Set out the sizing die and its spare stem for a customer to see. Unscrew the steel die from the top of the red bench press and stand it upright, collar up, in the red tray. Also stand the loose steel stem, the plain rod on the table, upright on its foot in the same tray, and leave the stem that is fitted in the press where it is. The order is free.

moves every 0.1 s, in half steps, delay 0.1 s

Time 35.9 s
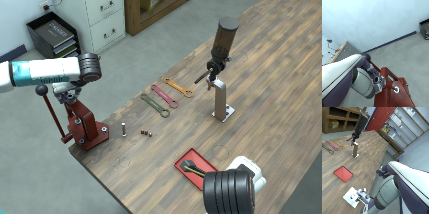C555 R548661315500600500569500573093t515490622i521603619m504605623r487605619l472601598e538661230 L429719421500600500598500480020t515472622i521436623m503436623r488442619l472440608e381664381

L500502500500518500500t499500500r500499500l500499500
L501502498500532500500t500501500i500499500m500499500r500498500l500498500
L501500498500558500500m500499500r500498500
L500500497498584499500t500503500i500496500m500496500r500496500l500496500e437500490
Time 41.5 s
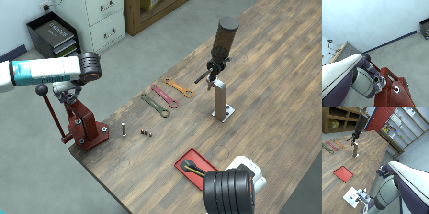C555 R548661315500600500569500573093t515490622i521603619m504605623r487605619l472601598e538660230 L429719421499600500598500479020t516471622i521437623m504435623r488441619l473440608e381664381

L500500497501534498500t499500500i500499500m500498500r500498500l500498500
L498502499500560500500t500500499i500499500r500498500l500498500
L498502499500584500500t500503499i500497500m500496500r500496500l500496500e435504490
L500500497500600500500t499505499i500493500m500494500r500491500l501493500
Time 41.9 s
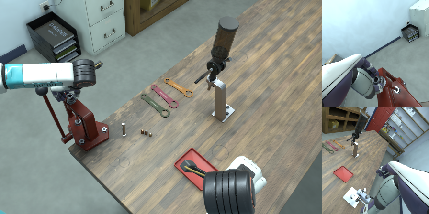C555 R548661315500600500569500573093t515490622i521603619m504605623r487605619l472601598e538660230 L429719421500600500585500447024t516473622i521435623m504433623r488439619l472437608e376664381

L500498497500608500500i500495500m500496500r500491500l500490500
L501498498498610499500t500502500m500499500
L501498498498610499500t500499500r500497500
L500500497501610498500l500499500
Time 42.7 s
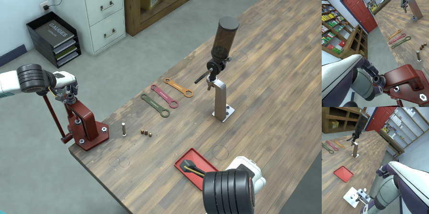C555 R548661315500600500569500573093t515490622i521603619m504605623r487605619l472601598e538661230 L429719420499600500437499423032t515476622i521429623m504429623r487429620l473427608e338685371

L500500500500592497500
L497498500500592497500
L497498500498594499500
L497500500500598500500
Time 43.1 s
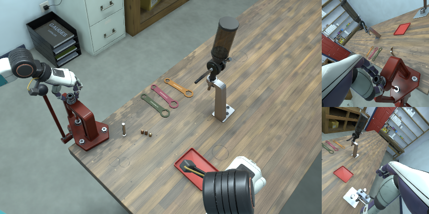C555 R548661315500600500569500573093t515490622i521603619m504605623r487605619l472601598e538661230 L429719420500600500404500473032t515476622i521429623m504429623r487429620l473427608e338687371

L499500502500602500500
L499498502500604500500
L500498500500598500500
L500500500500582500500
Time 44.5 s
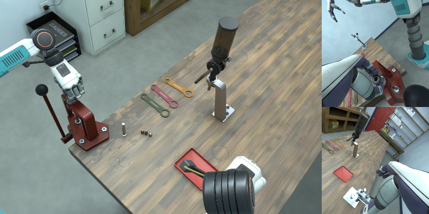C555 R548661315500600500569500573093t515490622i521603619m504605623r487605619l472601598e538661230 L429719420500600500429500570032t515476622i521429623m504429623r487429620l473427608e360681382

hold
Lr500501500l500498500
L500500500500498500500t500497500i500503500m500504500r500504500l500502500
L500500500500488500500t500496500i500504500m500505500r500505500l500506500
L498498499500464500500t500496500i500504500m500505500r500505500l500509500
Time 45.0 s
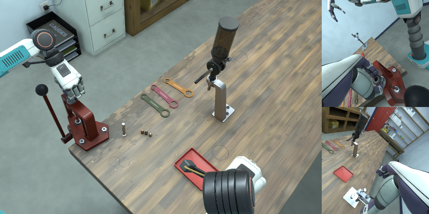C555 R548661315500600500569500573093t515490622i521603619m504605623r487605619l472601598e538661230 L429719420500600500427500569028t515474622i521431623m504431623r488431620l472427608e360681382

L498498499500438500500t500496500i500505500m500505500r500505500l500504500
L498498499500414500500i500505500m500504500r500504500l500504500
L501498498500398500500t501495498i500503499m500501499r500504500l500504500e421520462
L501498498500396500500t503480492i499511497m500505497
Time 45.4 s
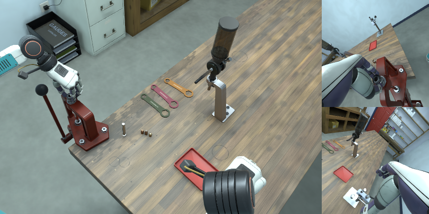C555 R548661315500600500569500573093t515490622i521603619m504605623r487605619l472601598e538661230 L429719420499600500403499523022t515472622i521434623m504435623r488437620l472435608e349684378

L501500498501402498500t505467484i499518494m500509496
L501498498501406498500t505465482i499521493m501511496
L503498500501406498500t505465483i499522493m501511496r500501500l500501500
L504498501500406500500i499523493m501512496r500502500
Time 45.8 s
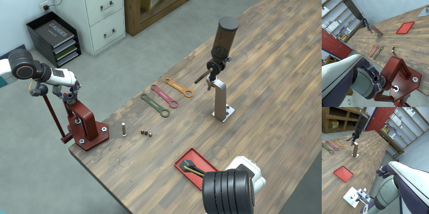C555 R548661315500600500569500573093t515490622i521603619m504605623r487605619l472601598e538660230 L429719420500600500413500451018t515469621i521435623m504436622r488439620l472438608e338688371

L503498500500404500500t505466483m501511496e517480508
L503500502500400500500t504470486i501520494m501510496
L503500502500394503500t503475489i501516495m501508497
L503498502500390503500t502480492i500513497m500506498e576444533
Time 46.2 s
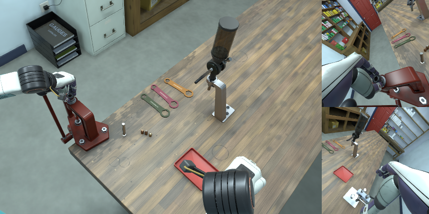C555 R548661315500600500569500573093t515490622i521603619m504605623r487605619l472601598e538661230 L429719420501600499468500405018t515469621i521435623m504437623r488441620l472438608e340685373

L502498504500390503500t502483494i499511497
L500498503499390502500t503484494m500506498
L499500504499388502500t503485495i500510498m501505498e599460526
L500500503500390503500t503484494e601456517
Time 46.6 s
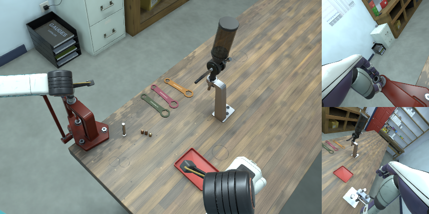C555 R548661315500600500569500573093t515490622i521603619m504605623r487605619l472601598e538661230 L430719420502600499548499412019t514470621i521435623m504436623r488441620l472438608e358675379

L499498502499394504500t504475489i499514496m501507497e594460509
L499496502499402502500t505473488i499516495m500508497e582462502
L499494502499430502500t505471487i499517495m500509497e560470498
L499492502500460503500t506470486i499519494m500510496e536478495
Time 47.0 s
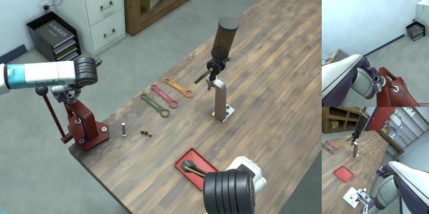C555 R548661315500600500569500573093t515490622i521603619m504605623r487605619l472601598e538661230 L430719421501600500596499472018t514469621i521435623m504436623r488441620l472438608e379665382

L499492502m501510496
L497492500500496500500t506471487i499518495
Lt505475489i499516496m501508497
Lt505477490i500514496m501507497
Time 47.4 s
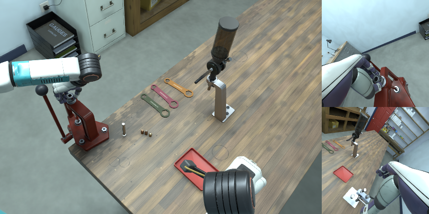C555 R548661315500600500569500573093t515490622i521603619m504605623r487605619l472601598e538661230 L429719421500600500598500479018t514469621i521435623m504437623r488441620l472438608e381664381

Lt503484495i500510498m500505499
L499496502499502502500t501495499i500503500m500501500
L499498502499506502500t499500500i499500500m500500499
L499500502500518500500t500500499i500499500m500499500r500499500l500499500
L500500500500534500500m500499500r500498500l500498500
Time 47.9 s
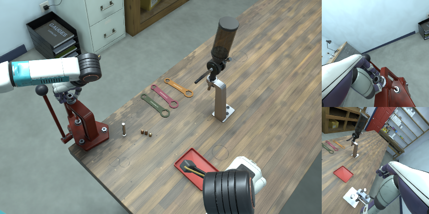C555 R548661315500600500569500573093t515490622i521603619m504605623r487605619l472601598e538661230 L429719421500600500597500477021t514471622i521434623m504436623r488441620l472438608e381664381

L500500500500558500500t500500499i500498500m500499500r500498500l500498500
L500500500500582500500t500502500i500496500m500497500r500496500l500496500e439502491
L500500497500600500500t500507500i500494499m501494499r500492500l500492500
L501500496500606500500i500496500r500491500l500491500
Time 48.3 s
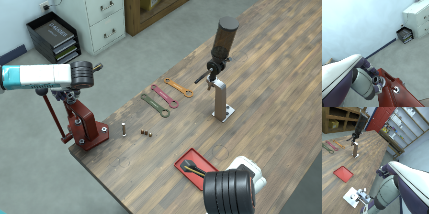C555 R548661315500600500569500573093t515490622i521603619m504605623r487605619l472601598e538661230 L430719421500600500580500439025t514473621i521432623m503433623r488438620l472436608e372664380

L500500497498608499500t501502501i500499500m500498500r500493500
L500498497500610500500i500501500
L498498496500610500500
L497498498500608500500t500499500
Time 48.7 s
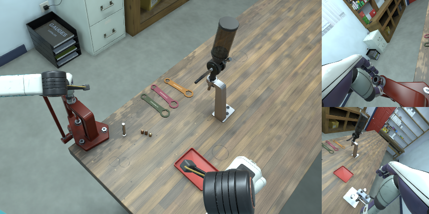C555 R548661315500600500569500573093t515490622i521603619m504605623r487605619l472601598e538661230 L430719420500600500510500400033t515477622i521429623m504429623r487429620l472427608e351674376

L498500499498602499500t500499500
L498500499498598499500
L498500499498594499500
L497500500498592499500
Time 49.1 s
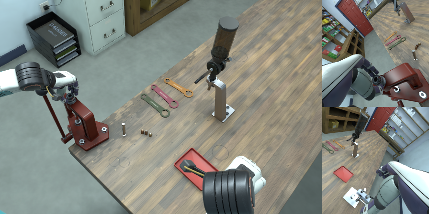C555 R548661315500600500569500573093t515490622i521603619m504605623r487605619l472601598e538661230 L430719420499600500437499423032t515476622i521430623m504429623r487429620l472427608e338685371

L497498500498592499500
L497498500498594499500
L497500500498596499500
L499500502498602499500
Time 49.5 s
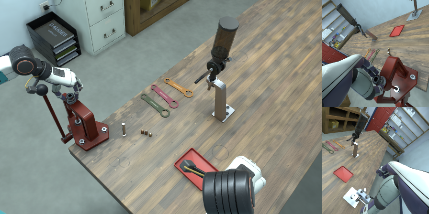C555 R548661315500600500569500573093t515490622i521603619m504605623r487605619l472601598e538661230 L429719420499600500400499491031t515476622i521430623m504429623r487429620l472427608e342685374

L500498500500606500500
L500500500500598500500
L500500500500580500500
L498500499500546500500
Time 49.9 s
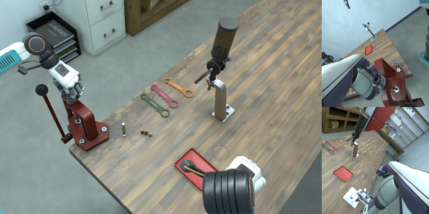C555 R548661315500600500569500573093t515490622i521603619m504605623r487605619l472601598e538661230 L429719420500600500416500554031t515476622i521430623m504429623r487429620l472427608e355682380

hold
hold
hold
L500498500500496500500t500497500i500503500m500502500r500503500l500501500
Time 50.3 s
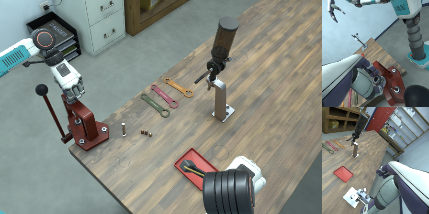C555 R548661315500600500569500573093t515490622i521603619m504605623r487605619l472601598e538661230 L429719420500600500429500570031t515476622i521430623m504429623r487429620l472427608e360681382

L500498500500488500500t500495500i500506500m500505500r500506500l500504500
L498500499500464500500t500495500i500506500
L498500499502438501500t500495500i500506499m500505500r500506500l500504500
L498498499502414501500t500499500i500503500m501500500r500505500l500505500
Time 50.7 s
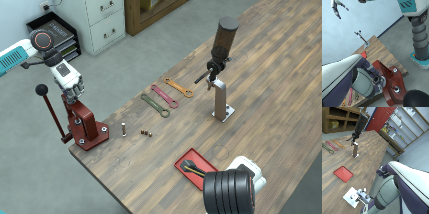C555 R548661315500600500569500573093t515490622i521603619m504605623r487605619l472601598e538661230 L429719420500600500420500560024t515472622i521434623m504433623r487434620l472430608e357682381

L501498498500398500500t502485495i499510498m501504499r500505500l500507500e421520462
L500498500500396497500t504471487i499518495m500508496
L502498501501400498500t505466482i499522493m500511495
L502498501501404498500t504469484
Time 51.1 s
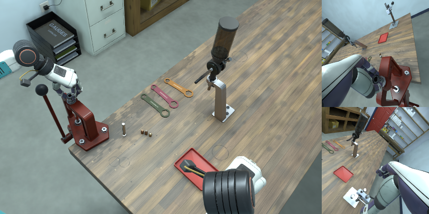C555 R548661315500600500569500573093t515490622i521603619m504605623r487605619l472601598e538660230 L429719420499600500401499485018t516468621i521435623m504434623r487440620l472437608e339687372

L502498501501408498500t504469484i499523493m501511496r500502500l501502500
L502498501500408500500t503470485i498522493
L503500502500404500500t503473487i497519494m501509497e517480508
L503500502500398500500t503479491i497516496m500506498
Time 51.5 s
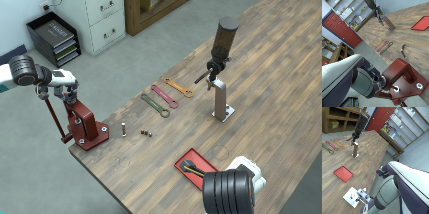C555 R548661315500600500569500573093t515490622i521603619m504605623r487605619l472601598e538660230 L429719420500600500428500431017t515468621i523436623m504436622r487441620l473439608e337688371

L500498503499394502500t503482493i499513497m501505499
L500500503499392502500t502485495i499512497m501504499e576448533
L500500503499390502500t502487496i499510498m501503499
L499500502500388503500t502489496i499508498
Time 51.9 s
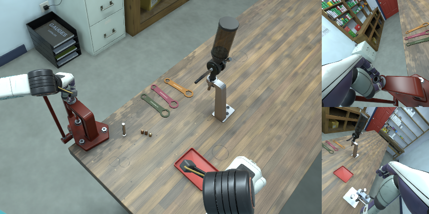C555 R548661315500600500569500573093t515490622i521603619m504605623r487605619l472601598e538661230 L430719420501600500498500400018t515470622i522437623m504436622r487442620l473440608e348680376

L499500502500388503500t502489497i499507499e602458525
L499500502499390502500t503488496e599454516
L497498500498392503500t504481493i499510497m500505498e592458508
L497496500498402503500t505477492i499512497m500506498e580462501
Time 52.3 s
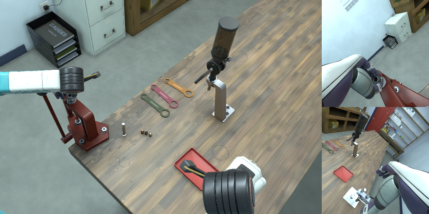C555 R548661315500600500569500573093t515490622i521603619m504605623r487605619l472601598e538661230 L430719421501600501572499431019t514471622i522437623m504435622r487442620l473440608e368670381

L500494500499430502500t504476491i498514497e558470497
L498492499499460502500t505473488i498516495m501508497e534478496
L497492500499482502500t504475489e515488497
Lt503478491i499514496m501507497e504496498
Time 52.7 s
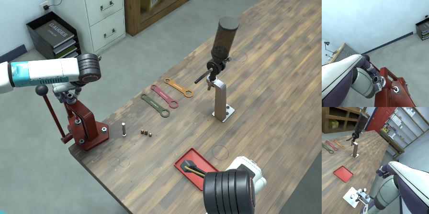C555 R548661315500600500569500573093t515490622i521603619m504605623r487605619l472601598e538661230 L429719421500600500597500478018t515469622i521437623m503435623r487442620l473440608e380664381

Lt502480492i500512497
Lt501481493m501506498
Lt501487496i500508499m500504499
L500498497500502500500t500496499i499502500m500501500
L500500497500508500500t500500499i499499500m499500500
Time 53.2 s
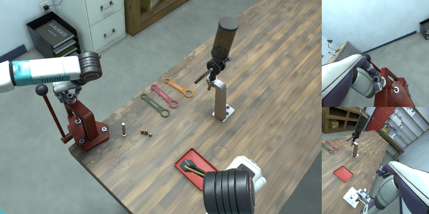C555 R548661315500600500569500573093t515490622i521603619m504605623r487605619l472601598e538661230 L429718421500600500598500480018t516469622i521437623m504435623r487442620l473440608e381664381

L500502497498518499500m500499500r500499500l500499500
L500502497498532499500t500500499i500499500r500498500l500498500
L500502497500560500500t500501500i500499500m500499500r500498500l500498500e458496493
L500502497500584500500t499503500i500497499m500496499r500496500l500496500
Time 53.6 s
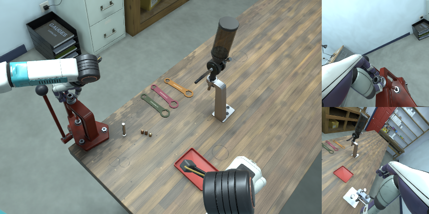C555 R548661315500600500569500573093t515490622i521603619m504605623r487605619l472601598e538661230 L429719421500600500594500466021t517471622i521435623m504434623r487441620l473439608e378664381

L500500497500598500500t499507500i500493499m500494499r500492500l500493500
L500500497501606498500t498506500i500492499m500495500r500491500l500491500e405530485
L500500497500610497500t499502500i500496500m500498500r500492500l500492500
L500498497498610499500i500501501m500501501
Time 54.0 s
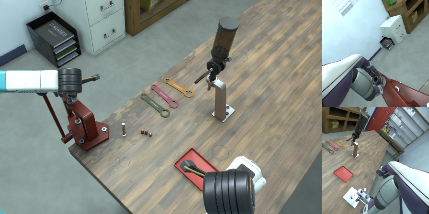C555 R548661315500600500569500573093t515490622i521603619m504605623r487605619l472601598e538661230 L430719421500600500549500413033t516477622i521429622m504428622r487433620l473431608e362667378

L500498497500608500500
L498500499500608500500t500499500
L497500498500606500500
L497500498500602497500
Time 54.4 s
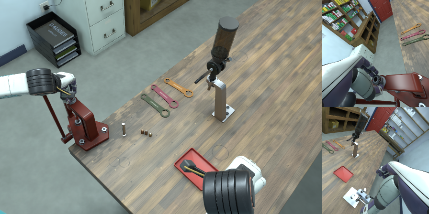C555 R548661315500600500569500573093t515490622i521603619m504605623r487605619l472601598e538661230 L430719420499600500469500405032t516477622i521429623m504429623r487429620l473427608e343680373

L497500500500596497500
L499498502498592499500
L497498500498592499500
L497500500498594499500
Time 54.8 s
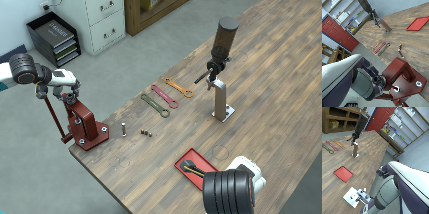C555 R548661315500600500569500573093t515490622i521603619m504605623r487605619l472601598e538661230 L429719420499600500413500451032t516476622i521429623m504429623r487429620l473427608e337687371

L497500500498596499500
L500498500500604500500
L500500500500606500500
L500500500500596500500
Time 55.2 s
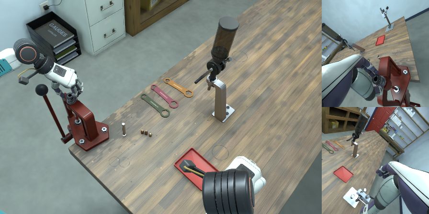C555 R548661315500600500569500573093t515490622i521603619m504605623r487605619l472601598e538661230 L429719420500600500402500522032t516476622i521429623m504429623r487429620l473427608e346683376

L500500500500576500500
L498498499500542500500
hold
hold
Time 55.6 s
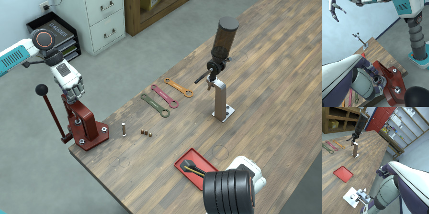C555 R548661315500600500569500573093t515490622i521603619m504605623r487605619l472601598e538661230 L429719420501600500428501570032t516476622i521429623m504429623r487429620l473427608e360681382

hold
L500500500502496501500t499498501i500505500m500503500r500503500
L500500500500488500500t499496501i500508500m500506500r500506500l500504500
L498498499500464500500t500495500l500507500
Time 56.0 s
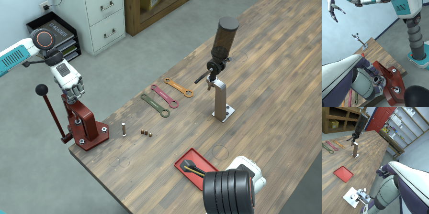C555 R548661315500600500569500573093t515490622i521603619m504605623r487605619l472601598e538661230 L429719420500600500428500569030t515476622i521431623m504430623r487429620l473427608e360681382

L498498499500438500500t500494500i500503500m500505500r500506500l500505500
L498500499500414500500t500494500l500503500
L500500500500398500500t502486495i500510498m501504498r500506500l500505500
L500500500500396500500t504473488i499518495m501508496r500505500l500507500
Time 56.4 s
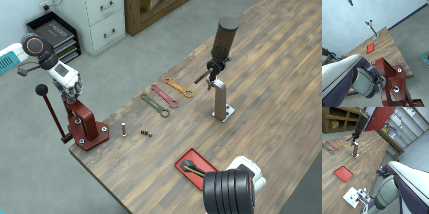C555 R548661315500600500569500573093t515490622i521603619m504605623r487605619l472601598e538661230 L429719420500600500406500533022t514472623i521435623m503435624r487437620l473433608e349684377

L501500498500400500500t504472487i499519495m501509496e450514469
L503500500501404498500t504475489i499518495
L503498500501408498500t504476490
L501498498500408500500t504477490i499515496m500506498
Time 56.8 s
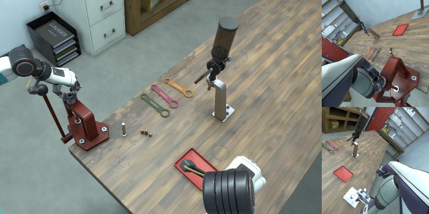C555 R548661315500600500569500573093t515490622i521603619m504605623r487605619l472601598e538660230 L429719420500600500409500459019t514470622i521436623m504436622r487441620l473440608e338687371

L500500500500404500500t504479491i499514496
L502500501500398500500t504482493i499512497m500504498e532468517
L502500501500394503500t504484495i500511498m501504499
L502498501500392503500t504483494
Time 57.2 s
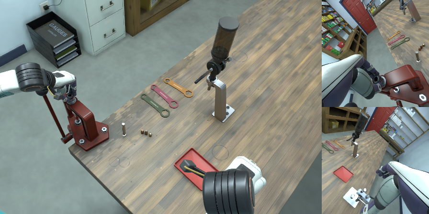C555 R548661315500600500569500573093t515490622i521603619m504605623r487605619l472601598e538661230 L430719420501600499468500405019t514471622i521436623m504437622r487442620l473440608e344682374

L502498501500390503500t504481493i499512497
L500500500500388503500e598450530
L499500502500388503500t504481493
L500500503499390502500t504480493i500513497e596458516
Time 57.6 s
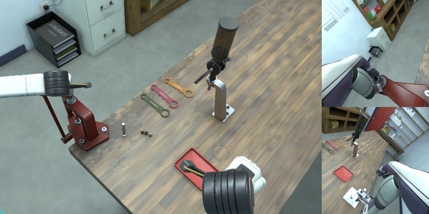C555 R548661315500600500569500573093t515490622i521603619m504605623r487605619l472601598e538661230 L429719420501600500549500413019t515471622i521436623m504437623r487442620l473440608e363673381

L499498502499394502500t504479492i500514496m500504498e592458508
L499496502500404503500m500505498e580462501
L499494502499432502500e560470498
L499492502500460500500t505477491i499514496e534478496
